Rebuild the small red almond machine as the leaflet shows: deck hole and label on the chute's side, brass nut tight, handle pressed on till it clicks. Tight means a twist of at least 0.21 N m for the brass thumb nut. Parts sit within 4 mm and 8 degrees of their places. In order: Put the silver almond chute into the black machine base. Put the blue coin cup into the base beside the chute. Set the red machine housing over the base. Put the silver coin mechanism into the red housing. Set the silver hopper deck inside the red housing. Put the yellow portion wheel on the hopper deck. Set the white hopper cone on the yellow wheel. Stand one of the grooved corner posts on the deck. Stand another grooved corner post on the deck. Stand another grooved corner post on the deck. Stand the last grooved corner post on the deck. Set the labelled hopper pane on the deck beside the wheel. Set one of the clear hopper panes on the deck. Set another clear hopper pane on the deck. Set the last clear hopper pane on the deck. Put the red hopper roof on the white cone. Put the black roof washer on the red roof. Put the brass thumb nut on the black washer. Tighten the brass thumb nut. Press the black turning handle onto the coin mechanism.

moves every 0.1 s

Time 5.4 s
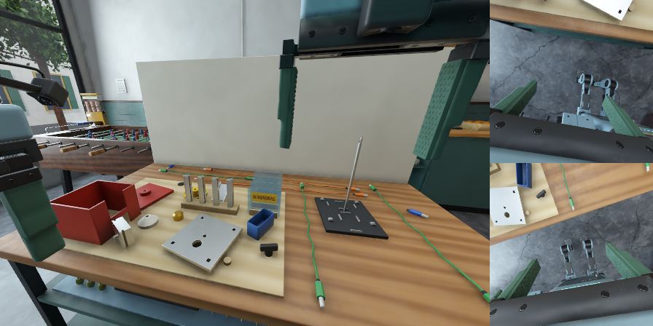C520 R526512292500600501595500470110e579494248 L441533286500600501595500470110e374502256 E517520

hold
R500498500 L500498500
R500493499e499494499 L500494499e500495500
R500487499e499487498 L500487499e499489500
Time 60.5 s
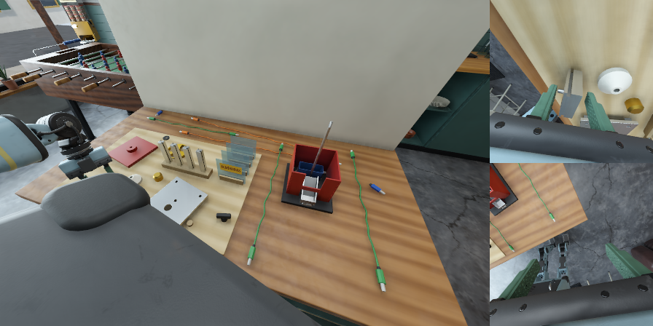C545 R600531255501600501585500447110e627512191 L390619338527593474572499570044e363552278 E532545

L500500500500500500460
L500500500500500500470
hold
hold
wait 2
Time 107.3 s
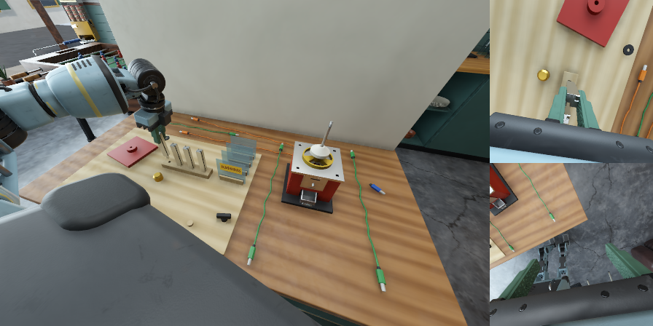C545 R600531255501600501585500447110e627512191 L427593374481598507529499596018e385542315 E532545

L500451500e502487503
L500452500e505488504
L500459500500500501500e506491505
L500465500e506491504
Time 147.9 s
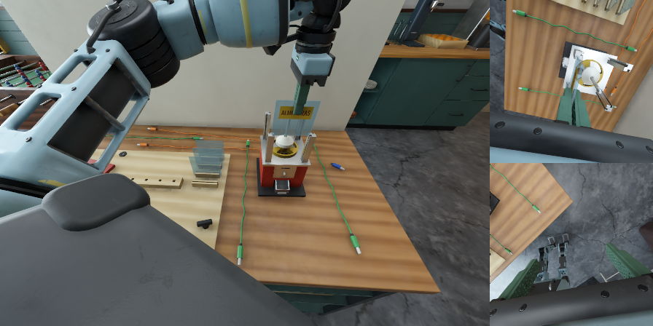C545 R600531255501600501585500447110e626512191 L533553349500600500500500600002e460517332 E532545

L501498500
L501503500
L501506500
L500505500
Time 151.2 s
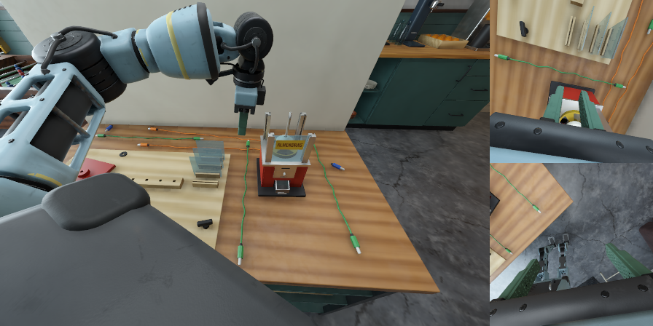C545 R600531255501600501585500447110e627512191 L496573355489599501502499600026e430527336 E532545

L448532508500501505500e460514494
L451535508500501505500e463517493
L453539508500501505500e467517492
L456541507500500504500e470517491
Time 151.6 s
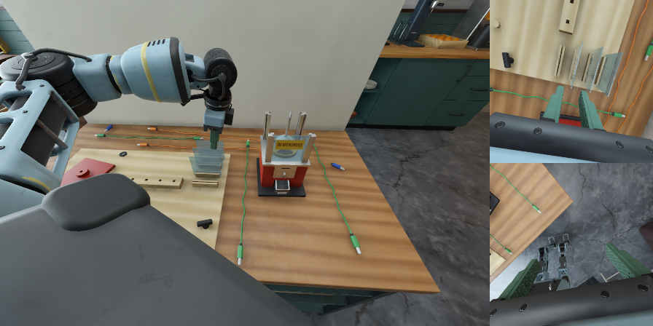C545 R600531255501600501585500447110e627512191 L475589358483598501504499600026e414533332 E532545

L465537506500500503500e476516492
L476533503e486513495
L488520501
L497506501500500501500
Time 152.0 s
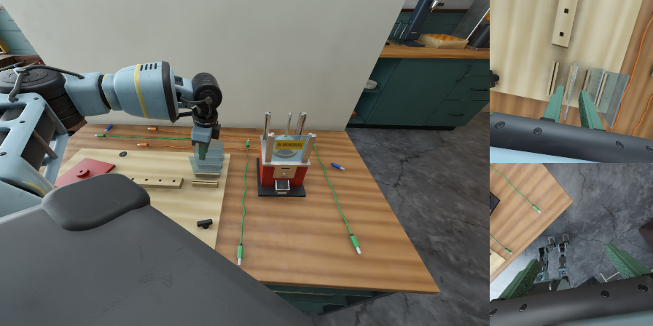C545 R600531255501600501585500447110e627512191 L466600360481598501504499600026e407539330 E532545

hold
hold
L500509500
L500519500
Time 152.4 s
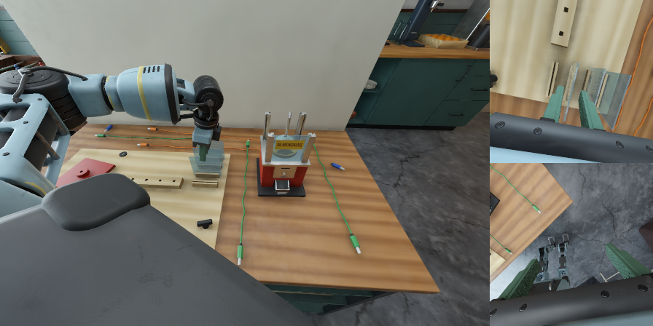C545 R600531255501600501585500447110e626512191 L467601360480598501504499600026e407539330 E532545

L500524500
L501521500
L501513500
L500504500500501499500
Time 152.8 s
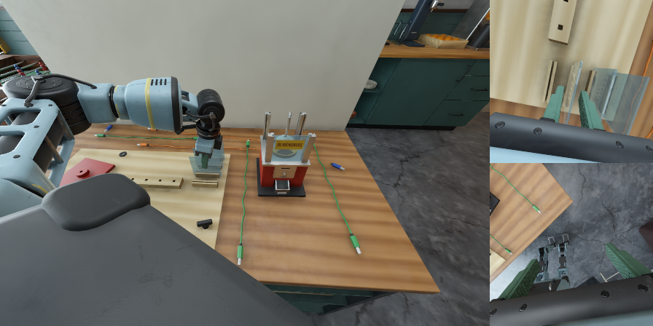C545 R600531255501600501585500447110e626512191 L467610360480598501504500600026e408542331 E532545

hold
L500500500500500500474
hold
L500500500
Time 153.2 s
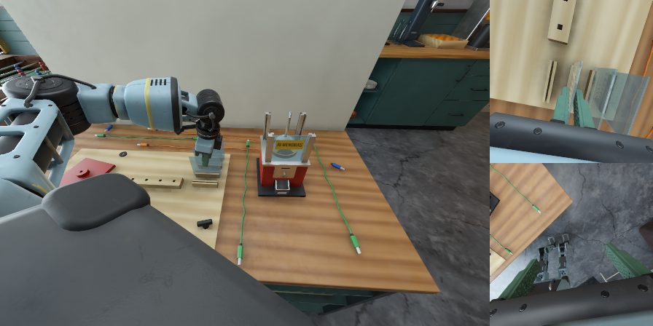C545 R600531255501600501585500447110e626512191 L467610360480598501504500600003e408542331 E532545

hold
hold
hold
L500490500
L501479500
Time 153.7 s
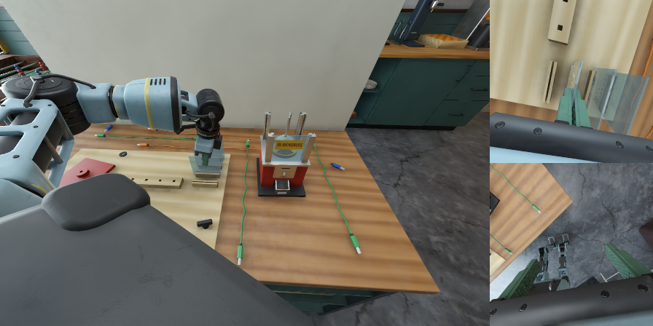C545 R600531255501600501585500447110e626512191 L467608360480598501504500600002e408542330 E532545

L505466501500502500500
L510457501500506500500e505483501
L520450501500511500500e514478504
L529447501500516500500e524478507
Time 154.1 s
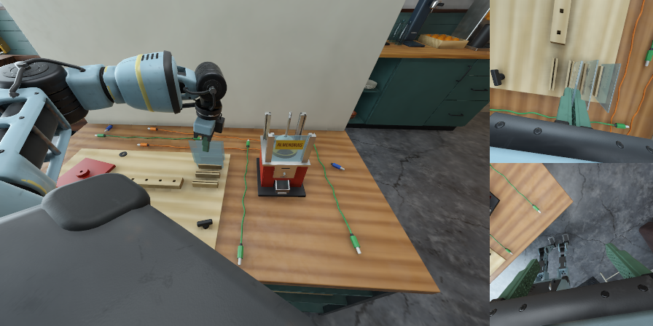C545 R600531255501600501585500447110e627512191 L471591360481598503513499599002e410535331 E532545

L534447502500519501500e528477507
L536447502500520500500e532475506
L538449502500520500500e535472504
Re500500500 L540449502500521500500e537465499
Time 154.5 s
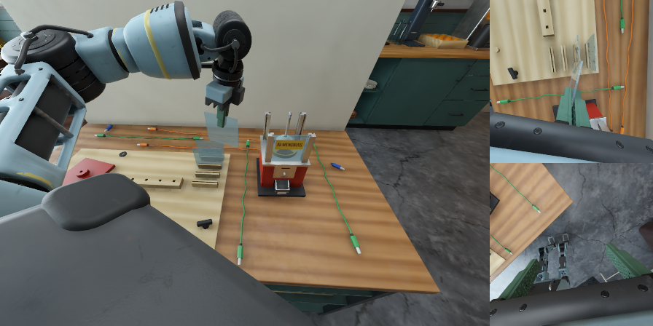C545 R600531255501600501585500447110e626512191 L486568361482598509541499591002e424524334 E532545

L542453502500523500500e540461495
L545455503501524500500e540467493
L547457503501525500500e543469490
L550461503500527500500e546474488
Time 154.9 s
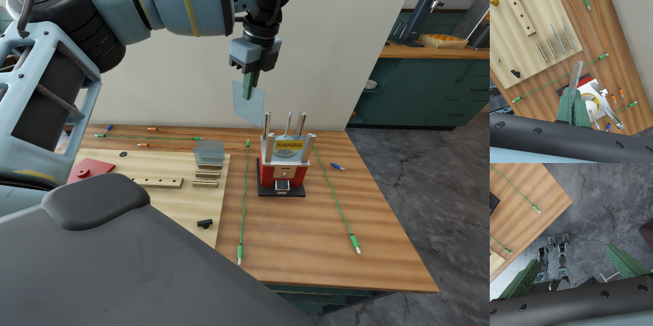C545 R600531255501600501585500447110e627512191 L505548362486598515570499571002e442510331 E532545

L553466502500529500500e550483488
L557469502501530499500e553489487
L560477502501532499500
L560486502500532500500
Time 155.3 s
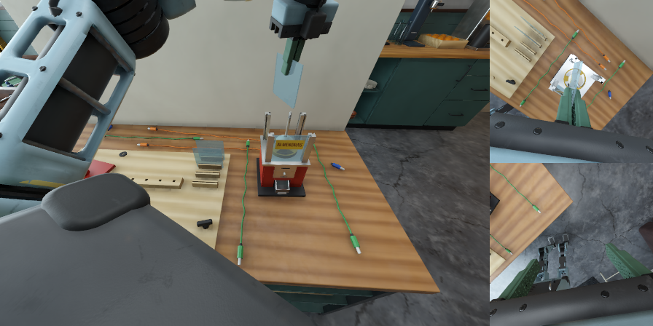C545 R600531255501600501585500447110e626512191 L529535363494598520594499534002e464504325 E532545

L553507503500529500500
L543527502501523500500
L525541502501514499500
L510543502501506499500
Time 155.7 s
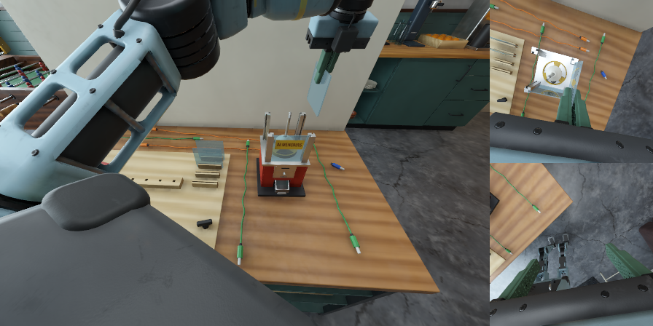C545 R600531255501600501585500447110e626512191 L547543363501598521600499501002e479510322 E532545

L501529502
hold
hold
hold
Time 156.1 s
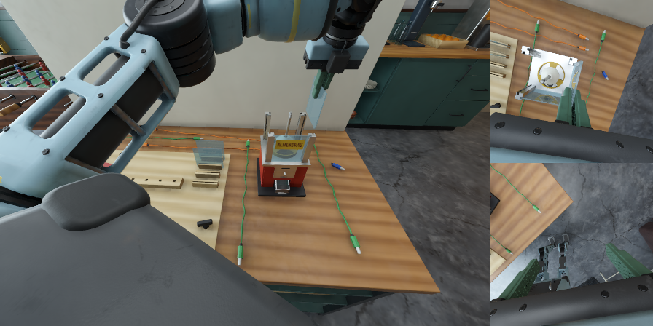C545 R600531255501600501585500447110e626512191 L548550364502598522600499499002e478513324 E532545

L500506499499500501500
L500511499
L500512499
L500509500
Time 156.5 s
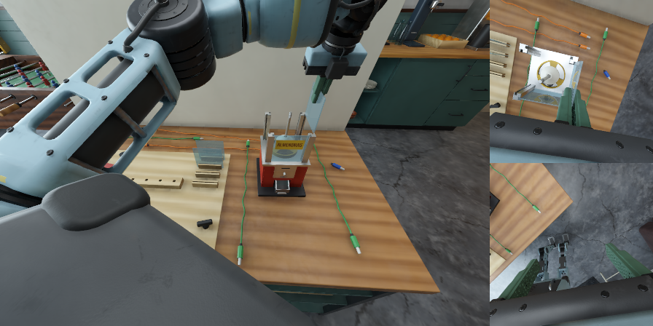C545 R600531255501600501585500447110e626512191 L548554363501598521600499500002e477515325 E532545

L500505500
hold
hold
L500513500
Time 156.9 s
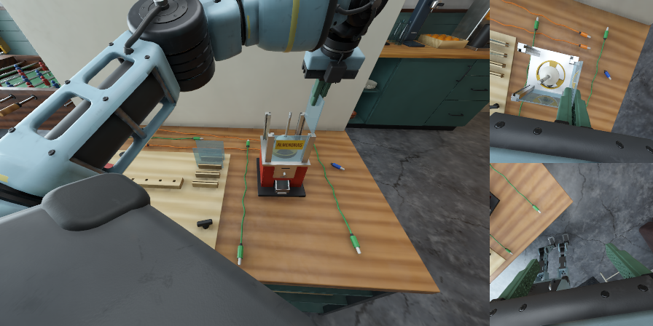C545 R600531255501600501585500447110e626512191 L548555363501598521600499500002e477515325 E532545

L500526500
L500535500
L500535501
L500536500
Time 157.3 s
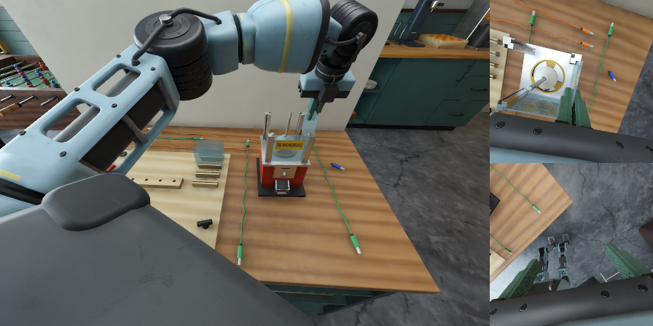C545 R600531255501600501585500447110e627512191 L548568364501598521600500500002e475521328 E532545

L500532499
L500523500e499508503
L500514500500500500513e499503501
L500506500
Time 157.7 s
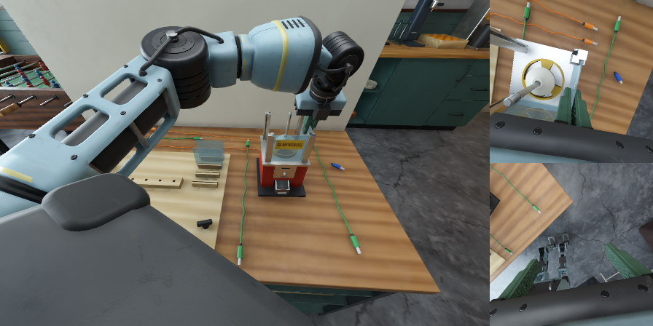C545 R599531255501600501585500447110e626512191 L548578364500598521600500500010e475525330 E532545

hold
hold
hold
hold
L500490500
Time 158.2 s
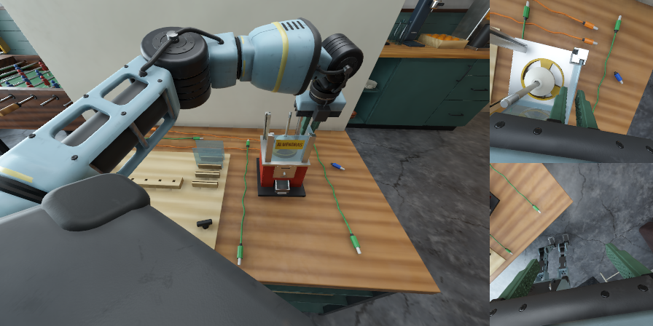C545 R599531255501600501585500447110e626512191 L548579364500598521600500500015e475525330 E532545

L500480500
L500474499
L499473499500500500511
L499466500
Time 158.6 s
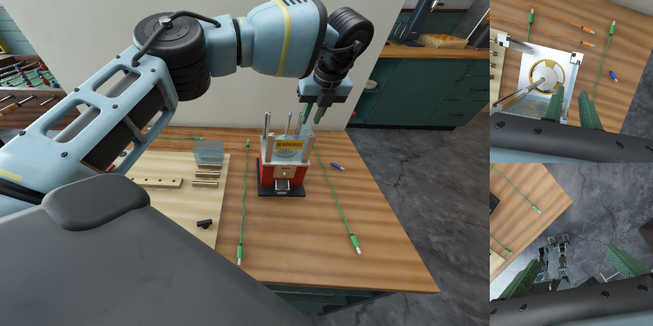C545 R599531255501600501585500447110e626512191 L548567363501598521600499500026e475521328 E532545

L496459501499498500500
L487454501498493500500
L475458502496486500500
L459477504494479499500
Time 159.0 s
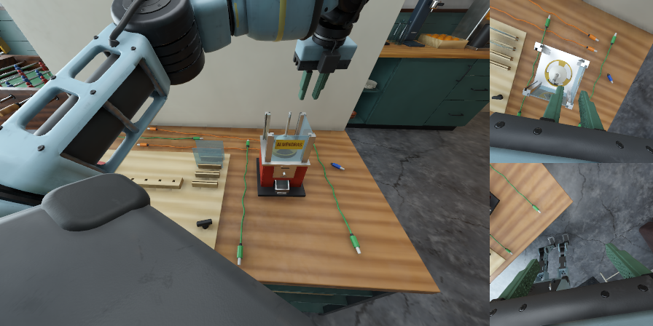C545 R599531255501600501585500447110e626512191 L540550364499599517599499514026e473513326 E532545

L448498504493473498500
L443512505493471498500e447502515
L444516504492470497500e445505512
L447520503492471496500
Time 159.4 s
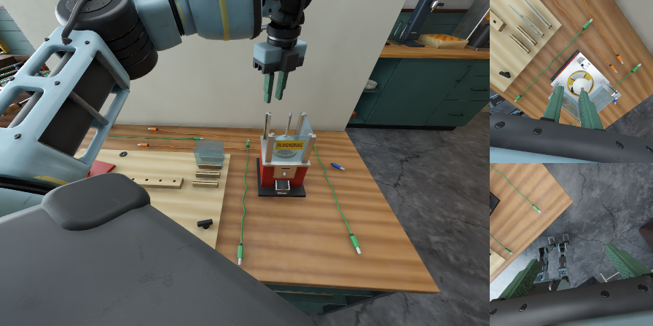C545 R600531255501600501585500447110e627512191 L517555366499600505584498554026e452514332 E532545

L449524504493472496500
L450528505494473496500
L452530504495474495500
L454533504496475495500
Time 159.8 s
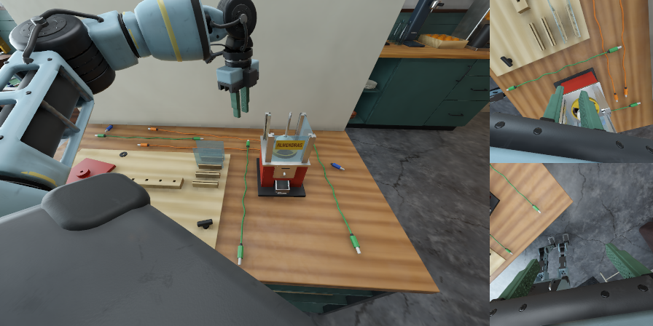C545 R600532255501600501585500447110e627512191 L496567367506600497556499583026e428522334 E532545

L456536504496476495500
L459538504497477494500e453520489
L460539505498478494500e457520487
L461541505498479495500e459521484
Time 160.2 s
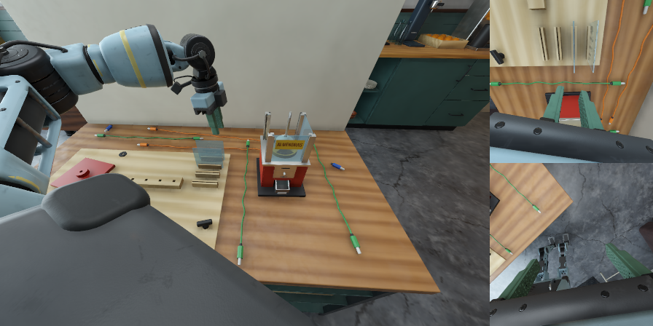C545 R599531255500600501585500447110e626512191 L478583369515599497525499597026e408530329 E532545

L463542505498480495500e466521485
L472538504499484496500e473517486
L481534502500489497500e482513490
L491518501
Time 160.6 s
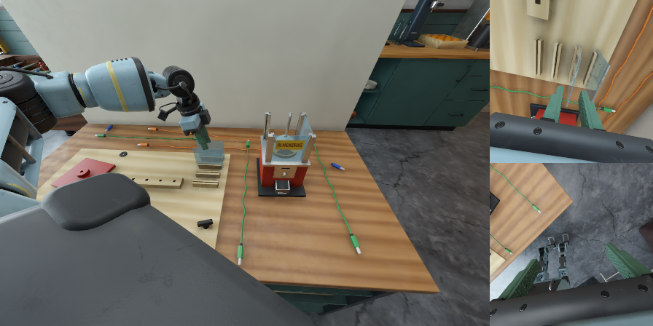C545 R600531255501600501585500447110e627512191 L467599371521598499504500600026e397538324 E532545

L497506500
L500500500500500500500
hold
L500502500
L500510500
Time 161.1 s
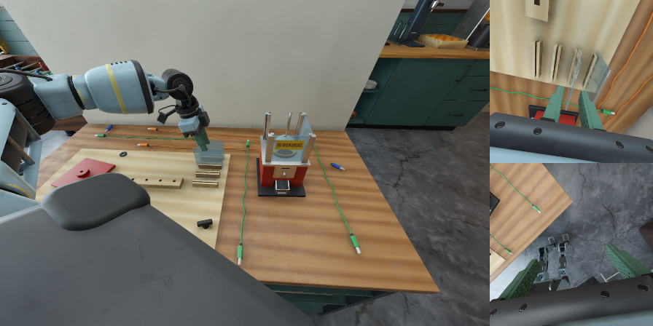C545 R600531255501600501585500447110e627512191 L467600371522598499504500600026e396539324 E532545

L500519500
L500523501
L500521501
L500513500
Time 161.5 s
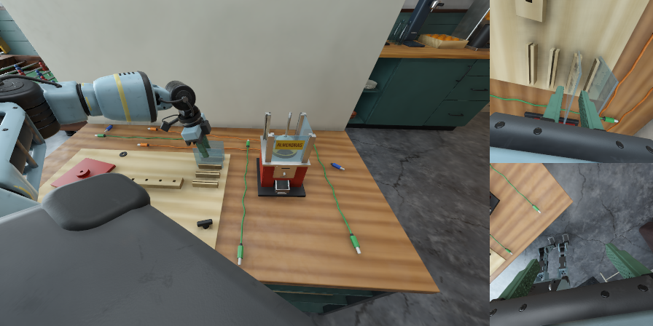C545 R600531255501600501585500447110e627512191 L467609371521598499504500600026e397541324 E532545

hold
hold
L500500500500500500474
hold
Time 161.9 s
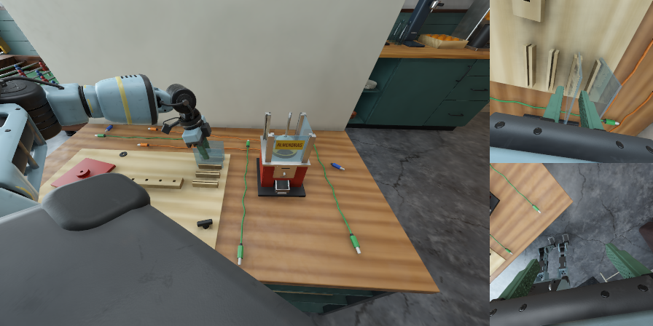C545 R600531255501600501585500447110e627512191 L467610371521598499504500600024e397541324 E532545

hold
hold
hold
hold
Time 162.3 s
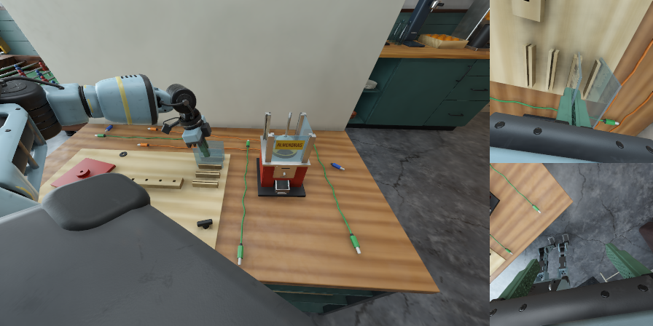C545 R600531255501600501585500447110e627512191 L467610371521598499504500600002e397541324 E532545

L500490500
L501480499
L508471496
L515465491
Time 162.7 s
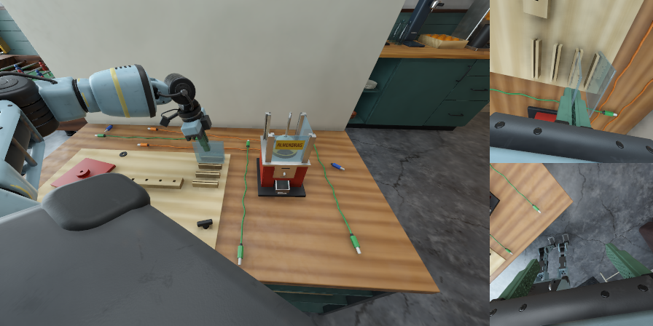C545 R600531255501600501585500447110e627512191 L469601370522598499504500600002e396540324 E532545

L522457486
L527450485500499500500e511480505
L531446485e517475507
L533446487
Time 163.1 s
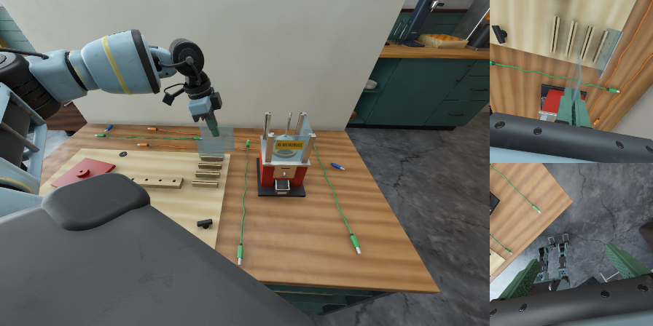C545 R600531255501600501585500447110e627512191 L479582364522598500503499600002e401532326 E532545

L536448491
L539451495499499500500
L543456502
L547462510500499500500
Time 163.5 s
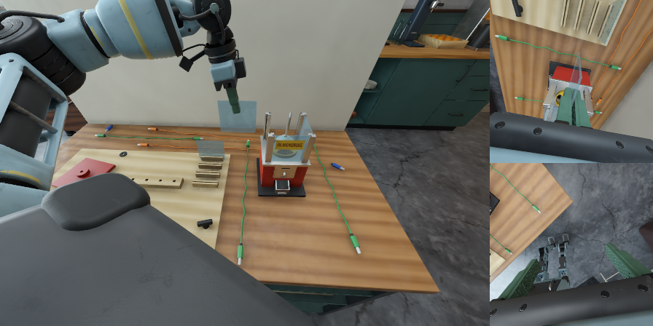C545 R600531255501600501585500447110e627512191 L498559363522598499502501600002e416522331 E532545

L551470517e556480508
L553478522501499500500e562482505
L551485524
L548491525
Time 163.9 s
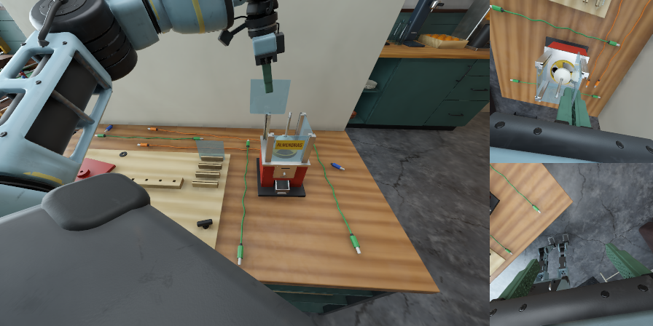C545 R600531255501600501585500447110e626512191 L520549372521598499501501600002e442515333 E532545

L542498523
L536506520501499500500
L524508514
L510505507
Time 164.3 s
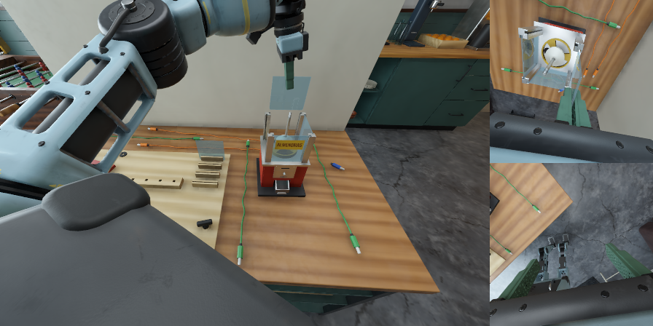C545 R600531255501600501585500447110e626512191 L533551378521598500501500600002e464517331 E532545

hold
hold
L499501501
hold
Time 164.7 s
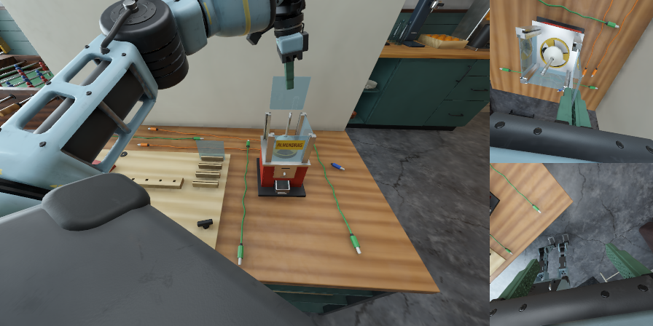C545 R600531255501600501585500447110e627512191 L533551379521598500501500600002e465517331 E532545

L500502500
L500505500500500499500
L499509500
L499510501
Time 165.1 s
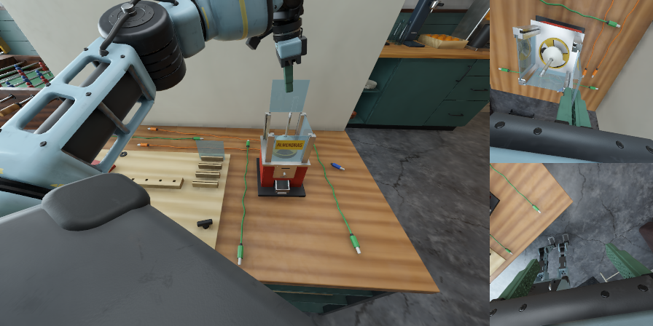C545 R600531255501600501585500447110e627512191 L533554379522598500501500600002e463518331 E532545

L499508500
L500504500
hold
L500500500
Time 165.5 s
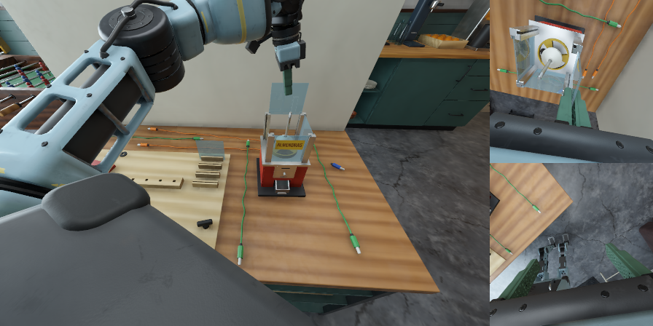C545 R600531255501600501585500447110e627512191 L533555379522598500500500600002e462519332 E532545

hold
L500503500
L500514500
L500526500
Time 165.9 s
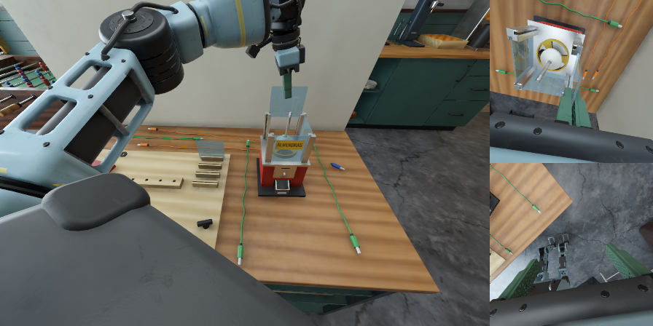C545 R600531255501600501585500447110e627512191 L533559379522598500501500600002e462520333 E532545

L500535500
L500536500
L499536500
L500531500
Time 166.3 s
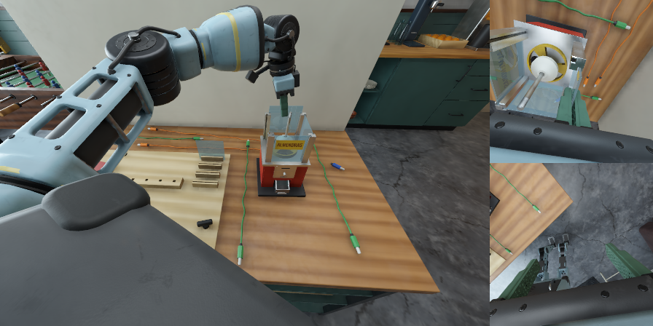C545 R600531255501600501585500447110e627512191 L533574379522598500500500600002e458527335 E532545

L500522500
L500513500500500500513
L500505500
hold
